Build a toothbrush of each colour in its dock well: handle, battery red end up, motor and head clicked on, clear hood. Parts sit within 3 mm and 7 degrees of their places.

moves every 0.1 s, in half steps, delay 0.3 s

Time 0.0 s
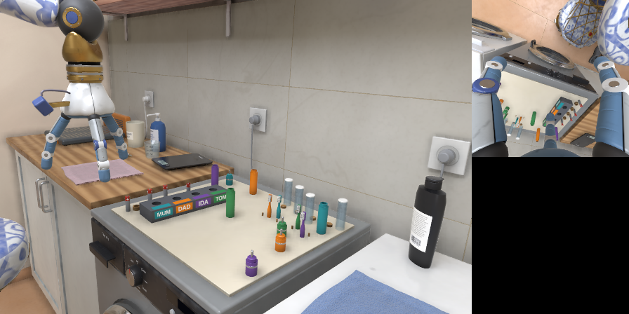C515 R433546411501600500444500583142t500418647i571541647m429541647e352469411

hold
R500494500
R500482500e500482500
R500464500e500464500
R500450500e500454500
R500448500e499456498
R500450500e500456500
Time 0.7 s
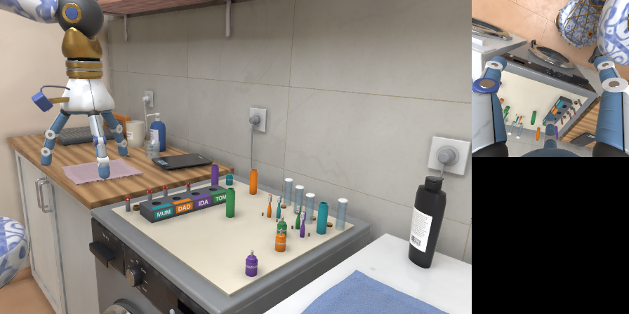C515 R433541411501600500444500583142t500418647i571541647m429541647e352465411

R500454500e500456500
R500460500e501456502
R500472500e503458501
hold
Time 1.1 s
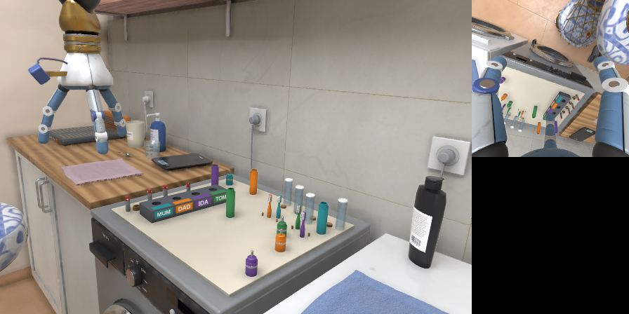C515 R433531411501600500444500583142t500418647i571541647m429541647e352456411

hold
hold
hold
hold
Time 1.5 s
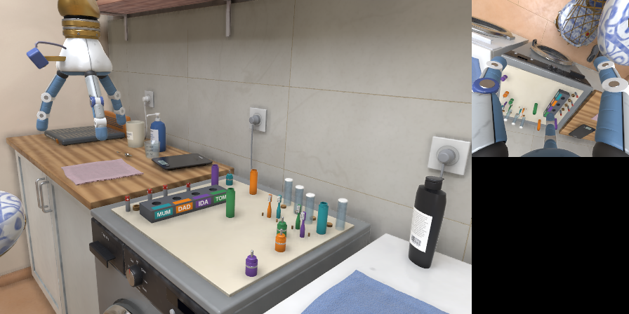C515 R433528411501600500444500583142t500418647i571541647m429541647e352451411

B501499501
B506492505
B515480512
B525468519
B532459525
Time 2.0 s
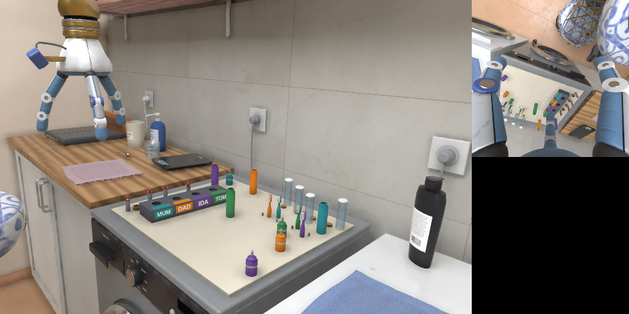C515 R433528411501600500443500583142t500418647i571541647m429541647e354451410

B536455528
B537454528
B534457526
B529464522
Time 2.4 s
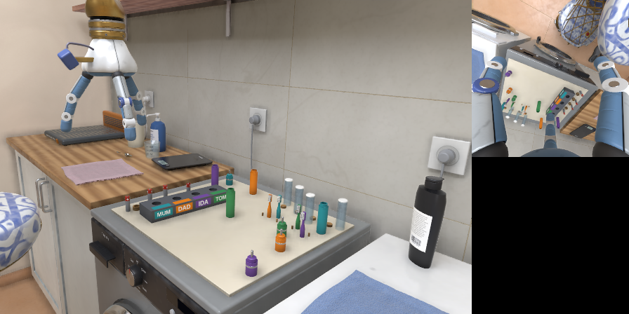C515 R449528412501600500439500579142t500418647i571541647m429541647e372451406

B521474516
B511486509
hold
hold
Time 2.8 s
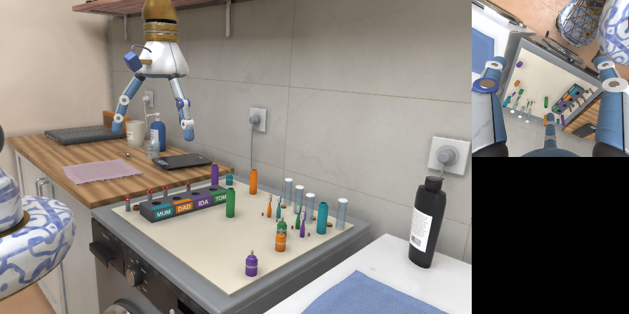C515 R470528414501600501433500575142t500418647i571541647m429541647e391451403

hold
hold
hold
hold
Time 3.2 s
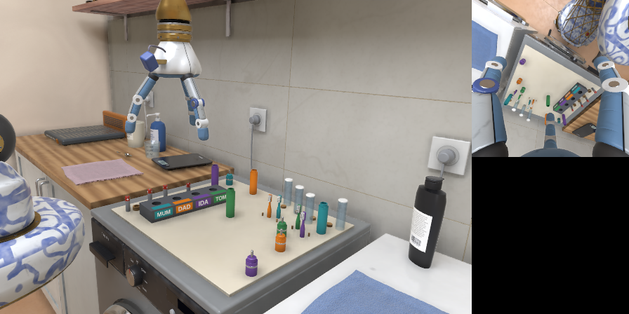C515 R471528415501600501433500574142t500418647i571541647m429541647e392451403

R506504519500502500500t500503500i497498500m503499500
R516512541500504500500t500509500i492496500m507496500
R525528564500506500500t500512500i490494500m510494500
R529542577500508500500t500510500i491495500m509494500
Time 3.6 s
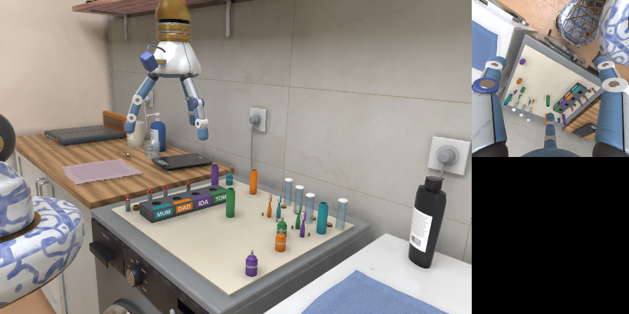C515 R472528415501600501433500574142t500418647i571541647m429541647e393451403

R530550585500508500500t500508500i491495500m509495500
R531552587500508500500t500506500i491495500m509495500
R531554587502508499500t500505500i491495500m509495500
R533554586502508499500t500506500i491495500m509495500
